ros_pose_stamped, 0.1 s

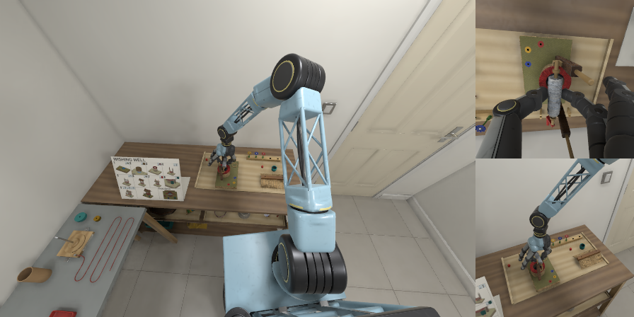R 691 213 166, 2 12 -99, 17 98 12, 20, tips 0 -23 176, 30 98 175, 0 20 178, -30 95 176. Camera 17 195 997, 64 -7 -76, -10 -99 0
pose: {position: {x: 0.6907, y: 0.2128, z: 0.1656}, orientation: {x: 0.085, y: 0.995, z: 0.058, w: 0.006}}
gripper: {position: 0.0198}
thumb: {thumb_x: 0.0000, thumb_y: -0.0230, thumb_z: 0.1758}
index: {index_x: 0.0303, index_y: 0.0976, index_z: 0.1755}
middle: {middle_x: 0.0000, middle_y: 0.0201, middle_z: 0.1778}
ring: {ring_x: -0.0303, ring_y: 0.0947, ring_z: 0.1760}

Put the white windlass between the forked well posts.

pose: {position: {x: 0.6913, y: 0.2180, z: 0.1628}, orientation: {x: 0.082, y: 0.995, z: 0.058, w: 0.008}}
gripper: {position: 0.0052}
thumb: {thumb_x: 0.0000, thumb_y: -0.0115, thumb_z: 0.1713}
index: {index_x: 0.0303, index_y: 0.0972, index_z: 0.1757}
middle: {middle_x: 0.0000, middle_y: 0.0023, middle_z: 0.1710}
ring: {ring_x: -0.0303, ring_y: 0.0954, ring_z: 0.1753}
